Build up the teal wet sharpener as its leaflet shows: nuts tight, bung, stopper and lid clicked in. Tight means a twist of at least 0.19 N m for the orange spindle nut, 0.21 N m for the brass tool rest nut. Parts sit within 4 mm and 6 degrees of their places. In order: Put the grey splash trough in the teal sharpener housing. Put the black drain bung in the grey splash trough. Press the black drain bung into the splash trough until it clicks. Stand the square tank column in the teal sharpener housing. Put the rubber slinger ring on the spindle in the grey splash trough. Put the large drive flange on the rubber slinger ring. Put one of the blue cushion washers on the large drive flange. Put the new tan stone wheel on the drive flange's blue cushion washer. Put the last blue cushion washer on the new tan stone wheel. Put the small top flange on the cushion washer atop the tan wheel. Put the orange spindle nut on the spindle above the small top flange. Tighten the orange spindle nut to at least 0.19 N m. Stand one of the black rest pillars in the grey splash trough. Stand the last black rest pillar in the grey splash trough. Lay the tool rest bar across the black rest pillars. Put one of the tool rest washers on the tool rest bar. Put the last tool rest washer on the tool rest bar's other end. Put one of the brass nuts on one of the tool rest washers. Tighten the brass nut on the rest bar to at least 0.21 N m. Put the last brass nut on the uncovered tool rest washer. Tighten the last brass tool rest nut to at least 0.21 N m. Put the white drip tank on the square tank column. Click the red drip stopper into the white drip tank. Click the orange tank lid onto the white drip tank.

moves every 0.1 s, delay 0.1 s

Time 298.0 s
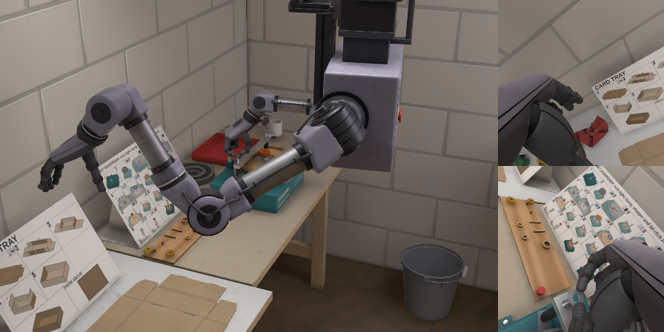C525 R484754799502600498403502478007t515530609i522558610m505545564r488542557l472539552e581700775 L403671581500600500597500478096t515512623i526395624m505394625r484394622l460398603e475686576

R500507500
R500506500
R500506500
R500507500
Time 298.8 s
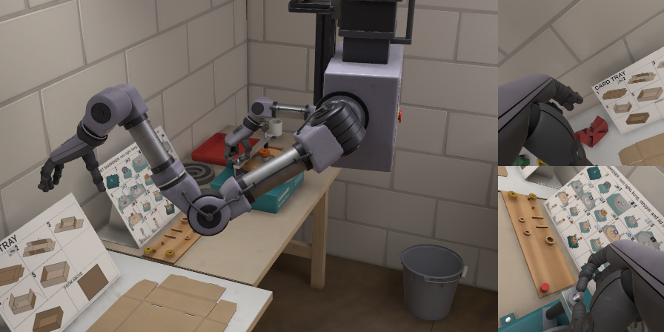C525 R484761799502600498403502478007t515530609i522558610m505545564r488542557l472539552e579704772 L403671581500600500597500478096t515512623i526395624m505394625r484394622l460398603e475686576

hold
hold
Rt501504498i500497498
Rt500501499i500499499
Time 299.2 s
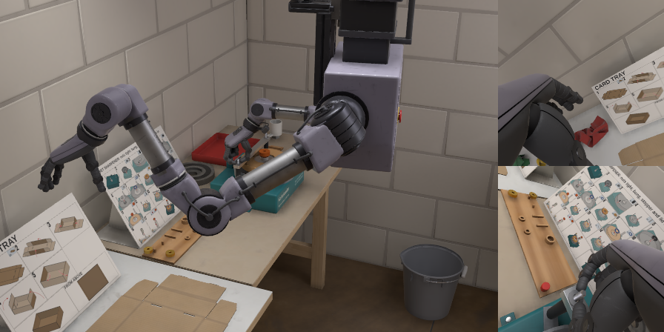C525 R484761799502600498403502478007t515530609i522558610m505545564r488542557l472539552e579704772 L403671581500600500597500478096t515512623i526395624m505394625r484394622l460398603e475686576

Rt500499500i500501500
hold
Rt500498500i500501500
Rt500497500i500505500m500499503r500499503l500499502
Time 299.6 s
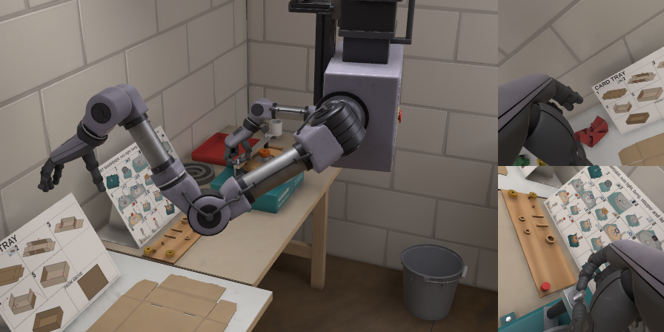C525 R484761799502600498403502478008t515529608i522559610m505545564r488542557l472539552e579704772 L403671581500600500597500478096t515512623i526395624m505394625r484394622l460398603e475686576

Rt500494500i501508500m500499506r500499505l500499504
Rt500492501i501511500m500500506r500499505l500498505
Rt501495500m500500506r500499505l500499505
Rt500498500m500500504r500499504
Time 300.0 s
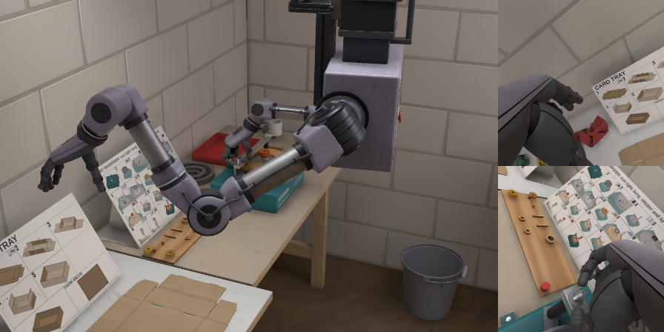C525 R484761799502600498403502478020t515522609i523569610m505544571r489541563l473537557e579704772 L403671581500600500597500478096t515512623i526395624m505394625r484394622l460398603e475686576

R500499500i500501500m500499503l500500502
R500492500r500500502
R499484499m500500501
R497480495500498499500
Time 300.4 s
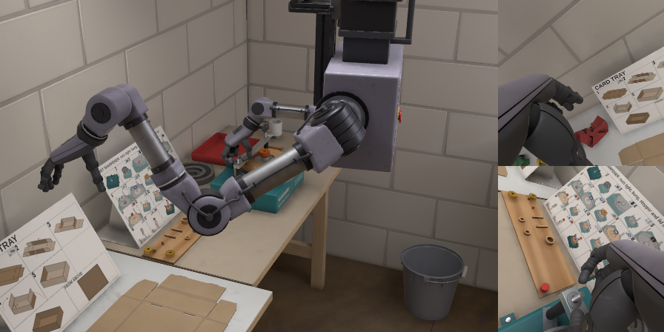C525 R484757799502600499403502478020t515522609i523571610m505543574r489540566l473537559e580702774 L403671581500600500597500478096t515512623i526395624m505394625r484394622l460398603e475685576

R493481488500496499500
R485491475500495500500
R478504463500494500500
R474517457500493501500
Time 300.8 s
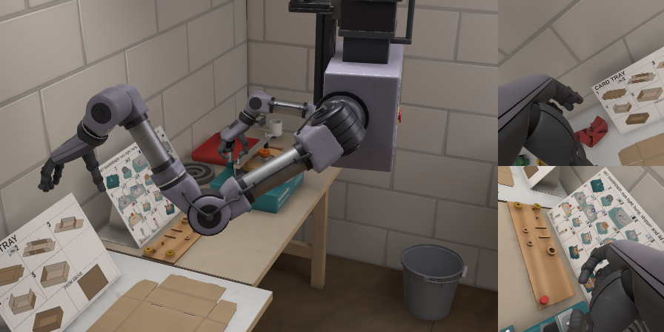C525 R479754789503600499404502471020t515522609i523571610m505544574r489540566l473537559e575707770 L403671581500600500597500478096t515512623i526395624m505394625r484394622l460398603e475686576

R474523460500494501500
R477525464500495501500
R480524468500496500500
R485519476500497500500
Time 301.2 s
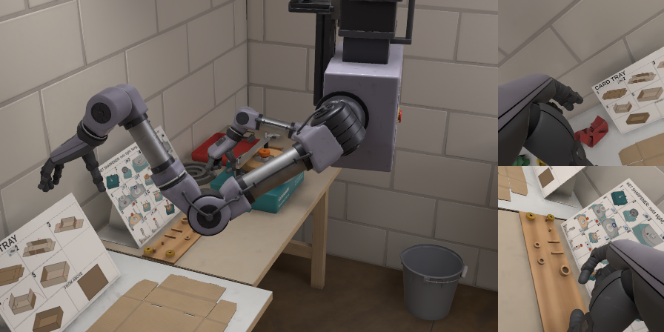C525 R469764773502600499407501464020t515522609i523571610m505544574r489540566l473537559e564719753 L403671581500600500597500478096t515512623i526395624m505394625r484394622l460398603e475686576

R490512485
R495506493
hold
hold
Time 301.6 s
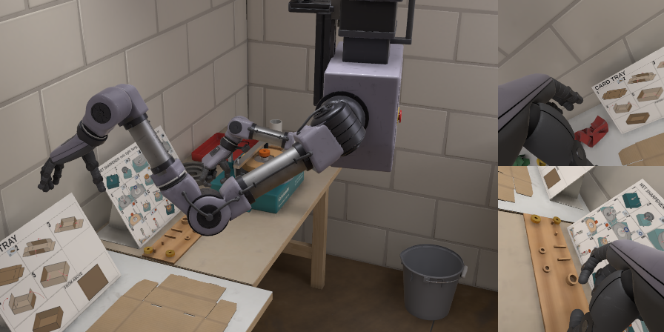C525 R466767769502600499407501462020t515522609i523571610m505544574r489540566l473537559e561721749 L403671581500600500597500478096t515512623i526395624m505394625r484394622l460398603e475686576

hold
R500500500500499500500t500500501i500501502m500500501
Rt500495508i500508510m500501512
Rt500483515i502521516m500514535
Rt500473514i502528513m500537547
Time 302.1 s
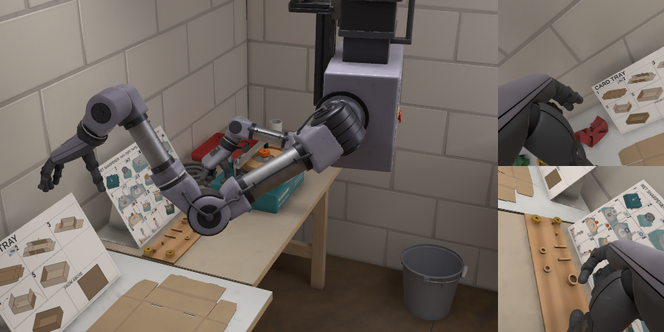C525 R466767769502600499408501462025t515519613i523576617m505543581r489540566l473537559e560721749 L403671581500600500597500478096t515512623i526395624m505394625r484394622l460398603e475686576

Rt500472507i502523505m500557538
Rm500544517
Rt500491498i501506498m500527502
Rm500512499
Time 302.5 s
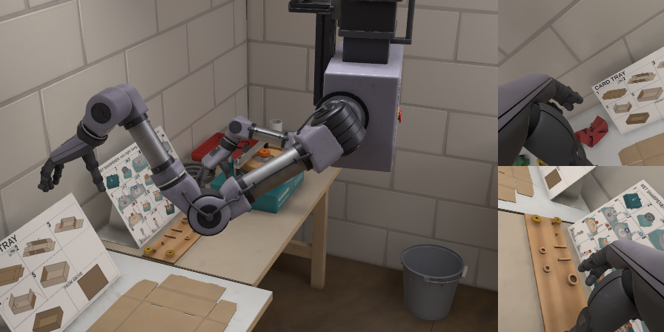C525 R466767769502600499408501462096t515489623i526603625m505599626r489540566l473537559e560721749 L403671581500600500597500478096t515512623i526395624m505394625r484394622l460398603e475686576

Ri500502499
hold
hold
B501506500
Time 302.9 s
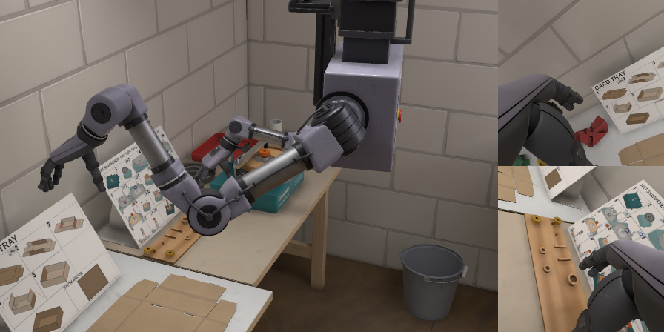C525 R466767769502600499408501462096t515488623i526605624m505606625r489540566l473537559e560721749 L403671581500600500597500478096t515512623i526395624m505394625r484394622l460398603e475686576

B504519500
B506534501
B508541501
B507535501
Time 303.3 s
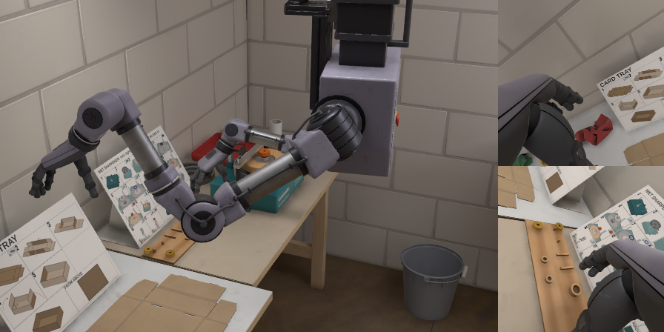C525 R461767758502600499408501461096t515488623i526605624m505606625r489540566l473537559e556721738 L398671570500600500598500478096t515512623i526395624m505394625r484394622l460398603e471686565

B504521500
hold
hold
hold
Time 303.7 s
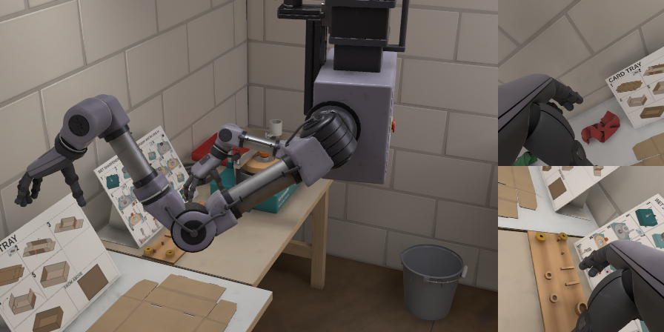C525 R459767753502600499408501461096t515488623i526605624m505606625r489540566l473537559e553721733 L396671565500600500598500478096t515512623i526395624m505394625r484394622l460398603e469685560

hold
hold
hold
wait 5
R494504490500498500500t500507502i499494501m500498500
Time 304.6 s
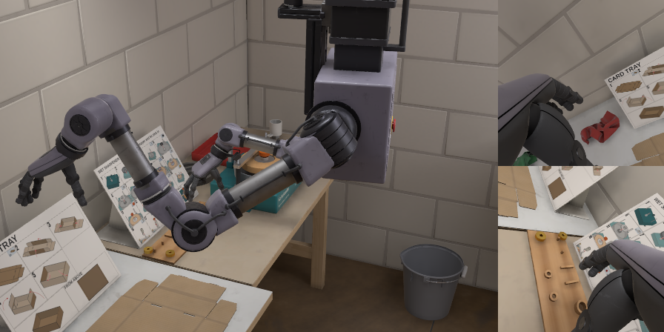C525 R459767753502600499408501461096t515488623i526605624m505606625r489540566l473537559e553721733 L396671565500600500598500478096t515512623i526395624m505394625r484394622l460398603e469686560

R486508479500497500500t500511502i499491501m500495500
R479513467500495501500t500513501i499488501m500492500
R475515462500494501500t500512500i499489500m500490500
R473517457500493500500t500510500i499489500m500489500
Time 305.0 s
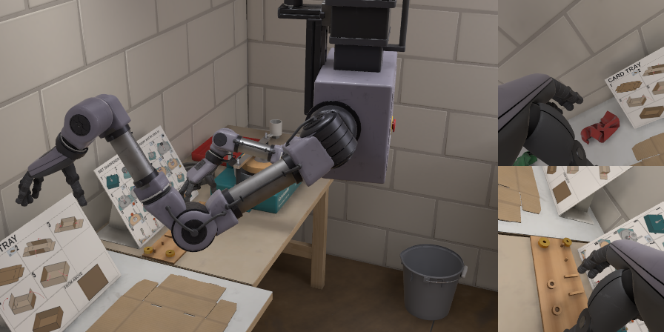C525 R453771743501600499410500456082t515500625i525594625m505600625r489540566l473537559e545724722 L396671565500600500598500478096t515512623i526395624m505394625r484394622l460398603e469686560

R472516455501493500500t500510500i499490500m500489500
R472516455501493501500t500511500i499490500m500489500
R474516456500493501500t500511500i499490500m500489500
R475515457500493501500t500504500i500495500m500489500
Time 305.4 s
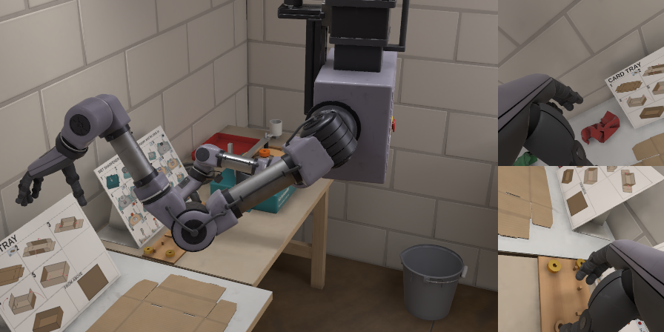C525 R441779724501600499415500447056t515512624i524581625m505586625r489540566l473537559e532724707 L396671565500600500598500478096t515512623i526395624m505394625r484394622l460398603e469686560

R477513460501494501500t500503500i500496500m500495500
R483509471501496501500t500502500m500495500
R489506481500497500500t500503500i500497500m500499500
R495503491t501513498i499493499m500493498r500500498l500500498
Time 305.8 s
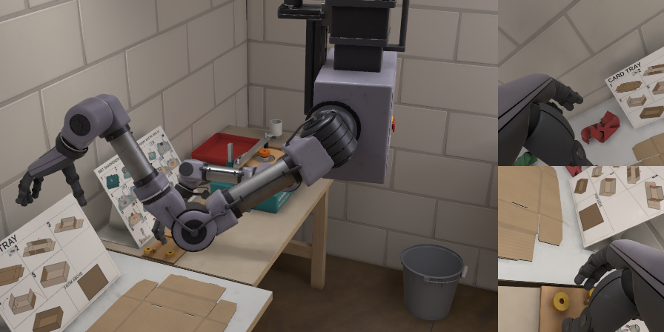C525 R433784709500600500419500441045t515517625i523576625m505577625r489540566l473537559e524721698 L396671565500600500598500478096t515512623i526395624m505394625r484394622l460398603e469686560

R498500497t500501500i500499500m500498500r500499500l500500501
Ri500501500r500500501l500500501
Rm500502501r500500501
R500501500i500502500
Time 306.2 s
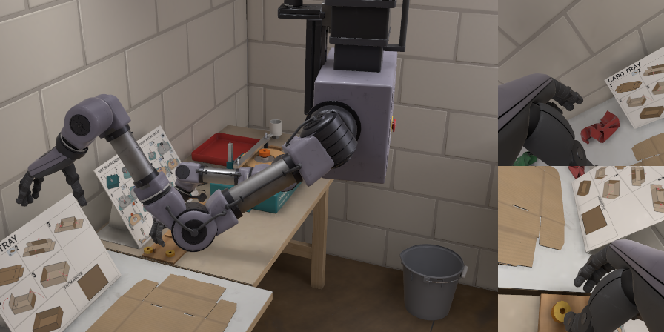C525 R432784708500600500420500440040t515520624i523574625m505575625r489540566l473537560e524721698 L396671565500600500598500478096t515512623i526395624m505394625r484394622l460398603e469686560

R500508501
R500515501
R501519501
R501520501
